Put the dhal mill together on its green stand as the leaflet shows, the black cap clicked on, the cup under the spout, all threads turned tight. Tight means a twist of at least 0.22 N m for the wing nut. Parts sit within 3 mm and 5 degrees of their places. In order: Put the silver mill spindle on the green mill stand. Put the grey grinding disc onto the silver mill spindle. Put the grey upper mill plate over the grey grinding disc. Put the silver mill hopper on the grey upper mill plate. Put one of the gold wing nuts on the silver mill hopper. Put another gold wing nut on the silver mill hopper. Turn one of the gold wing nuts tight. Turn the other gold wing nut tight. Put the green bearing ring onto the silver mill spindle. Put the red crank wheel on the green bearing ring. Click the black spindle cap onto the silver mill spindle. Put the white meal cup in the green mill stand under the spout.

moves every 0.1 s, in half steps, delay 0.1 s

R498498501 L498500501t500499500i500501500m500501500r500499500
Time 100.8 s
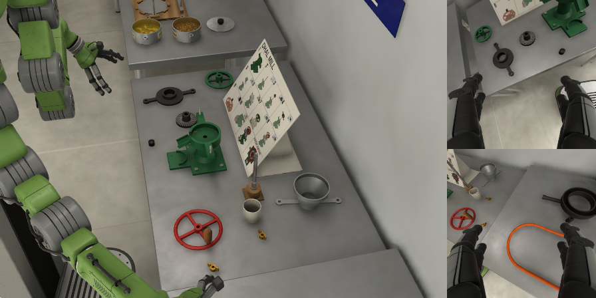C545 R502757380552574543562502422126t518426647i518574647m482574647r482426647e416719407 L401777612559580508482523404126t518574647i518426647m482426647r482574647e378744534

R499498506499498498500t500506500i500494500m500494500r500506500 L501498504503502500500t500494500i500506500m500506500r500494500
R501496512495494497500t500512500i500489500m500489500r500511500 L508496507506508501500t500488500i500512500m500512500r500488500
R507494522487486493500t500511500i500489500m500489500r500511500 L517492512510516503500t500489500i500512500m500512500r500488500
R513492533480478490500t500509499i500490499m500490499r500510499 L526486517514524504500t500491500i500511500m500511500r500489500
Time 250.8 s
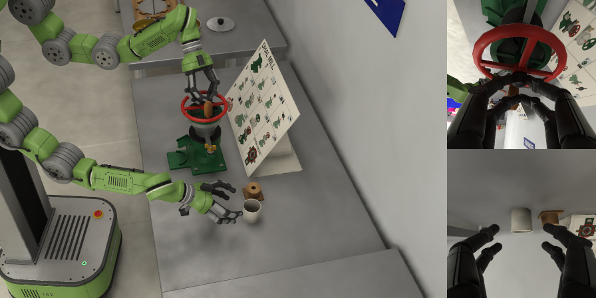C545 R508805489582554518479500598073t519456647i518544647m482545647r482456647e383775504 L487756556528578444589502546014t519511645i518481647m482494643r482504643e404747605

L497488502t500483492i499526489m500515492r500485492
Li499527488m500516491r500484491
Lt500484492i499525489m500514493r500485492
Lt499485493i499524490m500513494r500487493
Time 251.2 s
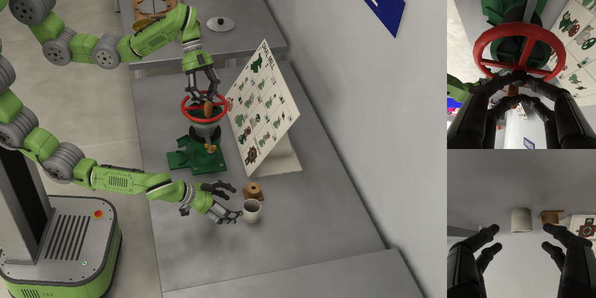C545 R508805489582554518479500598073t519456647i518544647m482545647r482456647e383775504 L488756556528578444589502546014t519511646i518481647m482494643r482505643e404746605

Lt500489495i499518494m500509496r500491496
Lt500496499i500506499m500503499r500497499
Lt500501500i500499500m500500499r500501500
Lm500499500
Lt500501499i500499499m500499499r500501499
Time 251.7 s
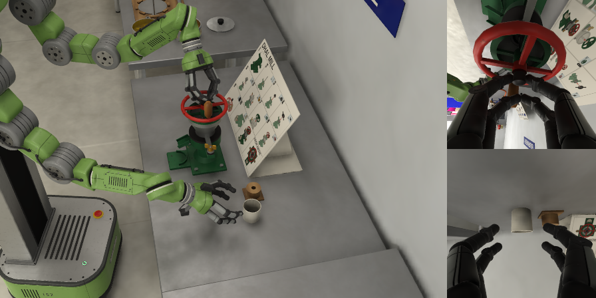C545 R507805489582554518479500598073t519456647i518544647m482545647r482456647e383775504 L487755556528577443589501546019t519513647i518478648m482492644r482506644e404746605

Lt500502499i500499499m500498500r500502500
Lt500506500i500496499m500493501r500508501
Lt500509500i500494499m500489502r500513502
Li500496499m500489502r500512502
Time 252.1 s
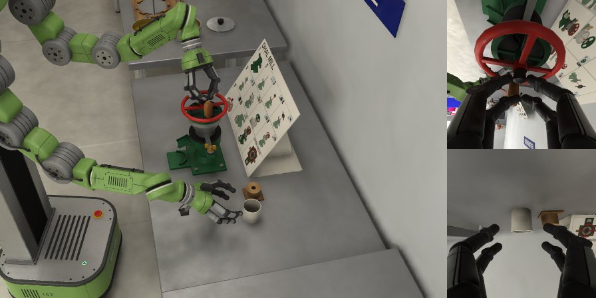C545 R507805489582554518479500598073t519456647i518544647m482545647r482456647e383775504 L487755556528577443589501546026t519518646i518476647m482488644r482511644e404746605

Lt499503500i500500499m500492502r500509502
Li500503500m500495501
Li500504500m500497501r500503501
hold
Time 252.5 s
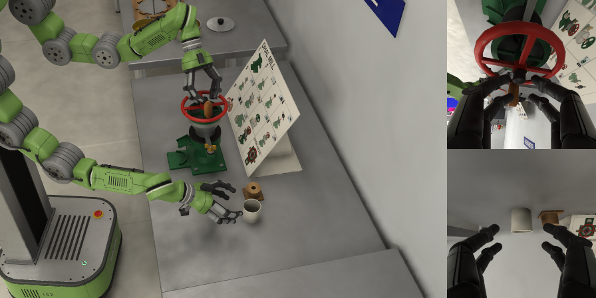C545 R507805489582554518479500598073t519456647i518544647m482545647r482456647e383775504 L487755556528578444589501546032t518523646i518475646m482478646r482521646e404746605

hold
R502504503 L495488504
R509510505 L495478507
R519518508 L491460517
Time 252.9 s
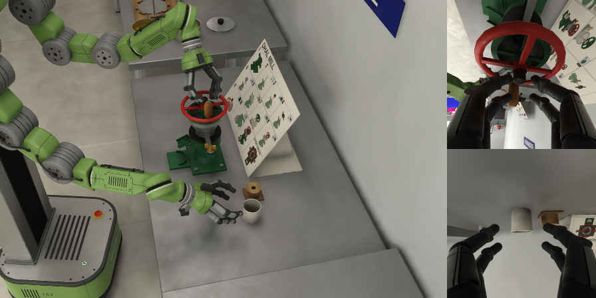C545 R508806490582554518479500598073t519456647i518544647m482545647r482456647e384775504 L487754556528578444589501546029t518522646i518477646m482478646r482522647e405745605

R527524509 L485450527
R533526510 L477450546499496498500
R537524509 L470460562499490498500
R537518509 L462478581498482497500
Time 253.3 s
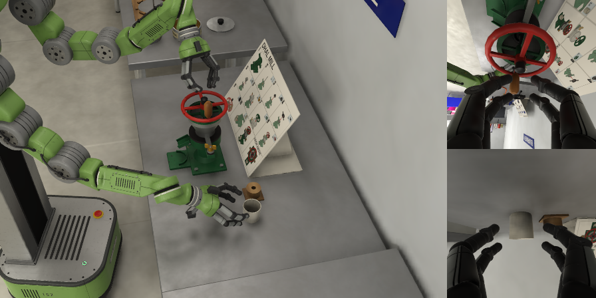C545 R514811491582554518478499598073t519456647i518544647m482545647r482456647e390772503 L484745563530577444588501548029t518522646i518477646m482477646r482522647e402742609

R534514511 L457494595498476497500
R525508509 L455508601498472497500
R515504506498500501500t500503500i500497500m500498500r500503500 L454514603496470495500
R507500502t500509500i500492500m500492500r500508500 L454520603495468497500
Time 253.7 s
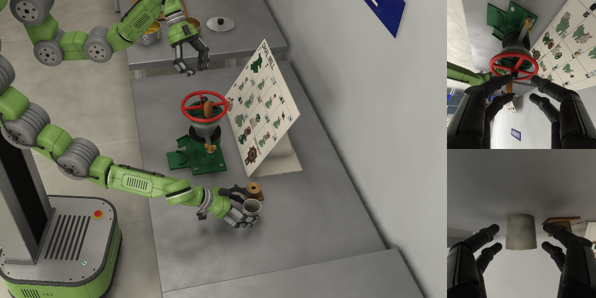C545 R521814493582554518478500598073t519456647i518544647m482544647r482456647e396768502 L476744582542575449578499563029t518522646i518477646m482477646r482522647e390750617

Rt500512500i500488500m500489500r500512500 L454520603495468497500
Rt500512500i500488500m500488500r500512500e504494499 L457518600496468495500e444542526
Rt500511500i500488500m500488500r500512500e504492499 L461516592498470497500e450538521
Rt500503499i500496499m500495499r500505499 L469514570499478498500
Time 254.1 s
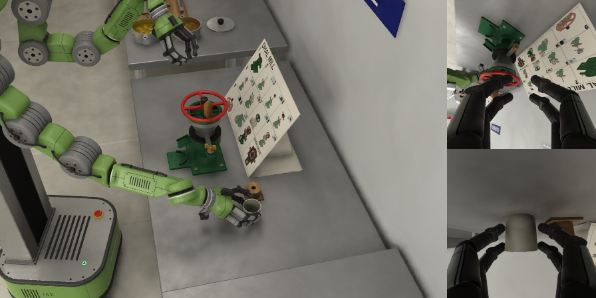C545 R522814493582555518478500598047t519469647i518533647m482533647r482468647e397767502 L467748605557571458560499580029t518522646i518477646m482477646r482522647e378758622

Rt500505499i500491498m500492498r500509498 L479510547499486498500
Rt500507498i500488497m500488497r500512497 L490506526500492500500
Rm500489497 L495502509
hold
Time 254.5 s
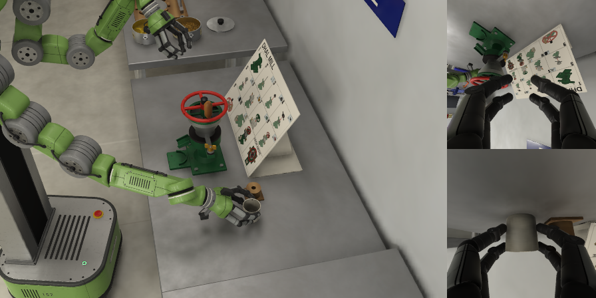C545 R522814493582555518478500598046t519469646i518532646m482532647r482468647e397767502 L464749611560570462554499584029t518522646i518477646m482477646r482522647e374760623

Rm500490498
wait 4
R497498500
hold
hold
R497488500
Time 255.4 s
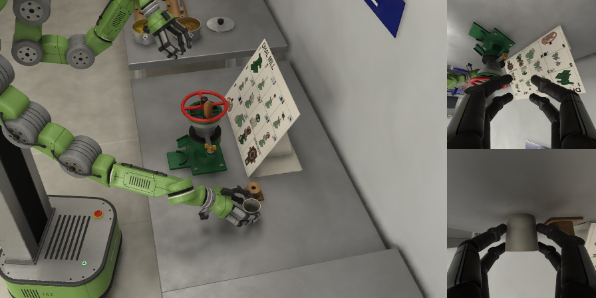C545 R522814493582555518478500598046t519470646i518532646m482532646r482468647e397767502 L464749611560570462554499584029t518522646i518477646m482477646r482522647e374760623

R496476501
R488460504
R477452510500502500500
R458452521500506500500
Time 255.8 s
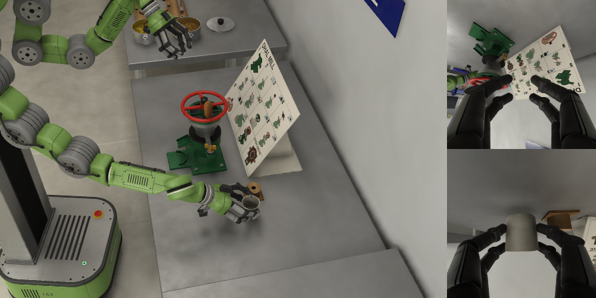C545 R519806494582555517480500598046t519470646i518531646m482532646r482468647e394769503 L464749611560570462554499584029t518522646i518477646m482477646r482522647e374760623

R437464529500510500500
R417476537501512502500
R407482543501514502500
R400486548500516503500
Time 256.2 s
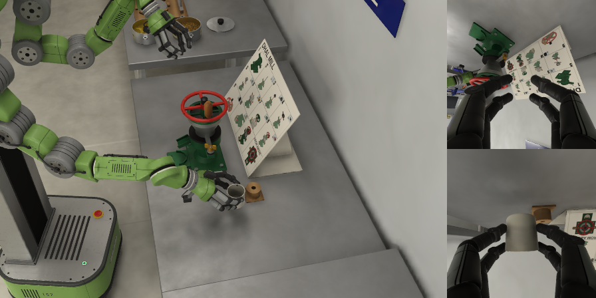C545 R504802500582556511487500599046t519470646i518531646m482532646r482468647e378776510 L464749611560570462554499584029t518522646i518477646m482477646r482522647e374760623

R399488549500516503500
R399488549501516504500
R402490550502516503500
R406492551501516502500
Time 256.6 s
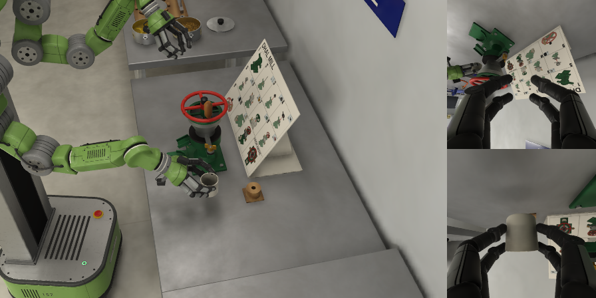C545 R484800510582558501499499600046t519470646i518531646m482532646r482468647e358781517 L464749611560570462554499584029t518522646i518477646m482477646r482522647e374760623

R409496556500516503500
R417500560500516503500
R425504564500516503500
R435510569501516502500
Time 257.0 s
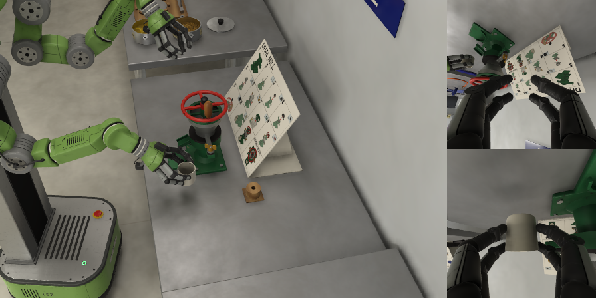C545 R467799521580559492511500599046t519470646i518531646m482532646r482468647e342781518 L464749611560570462554499584029t518522646i518477646m482477646r482522647e374760623

R443516576502516503500
R450522582501514504500
R459524583500514503500
R467528587500514503500
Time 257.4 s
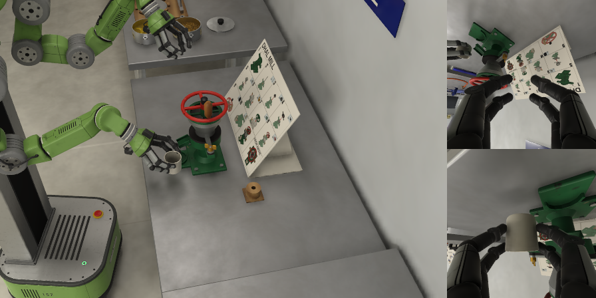C545 R456804539578560482523500597046t519470646i518531646m482532646r482468647e339781517 L464749611560570462554499584029t518522646i518477646m482477646r482522647e374760623

R474528584500514503500
R483524569502510503500t500508498i500490498m500493499
R490516546501506502500i500494499
R495508522
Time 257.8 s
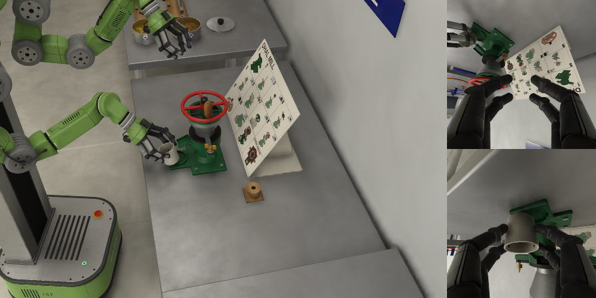C545 R453809551575561477530500595042t519471646i518529646m482530646r482471646e344782520 L464749611560570462554499584029t518522646i518477646m482477646r482522647e374760623

Ri500493499m500493499e511524507
R497500500501500502500
hold
hold
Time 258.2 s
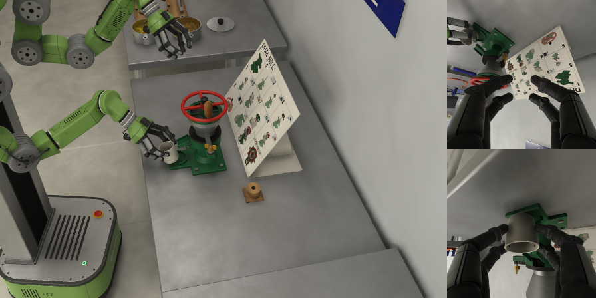C545 R453809551575562477530500595042t519472646i518529646m482530646r482471646e345783521 L464749611560570462554499584029t518522646i518477646m482477646r482522647e374760623

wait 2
R500498500501500504500
R503496498503500510500
R508496497506500518500
R511494494510500525500
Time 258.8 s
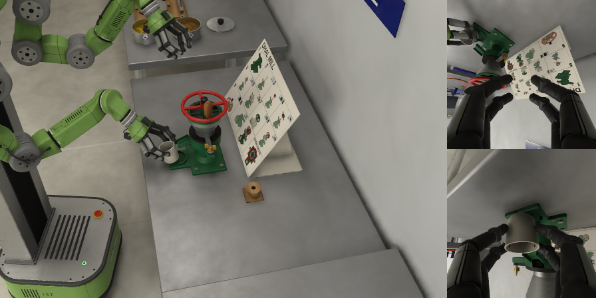C545 R454809551571567478530500595042t519472646i518529646m482530646r482471646e347782522 L464749611560570462554499584029t518522646i518477646m482477646r482522647e374760623

R512492496511500530500
R512492496508500529500
R509492495507500522500
R506492495505500516500
